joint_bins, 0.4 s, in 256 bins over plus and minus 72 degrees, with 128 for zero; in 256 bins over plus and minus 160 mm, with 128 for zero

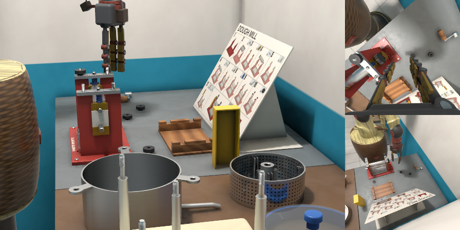R joints -19 1 36 112 0 31 59, 426 140 174, -1 0 -100, 64 77 -1, 46. Torso joints 262. Camera 126 -1412 523, 28 91 -30, 95 -30 -1

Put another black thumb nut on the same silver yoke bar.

126 142 131 117 128 123 64 89 128
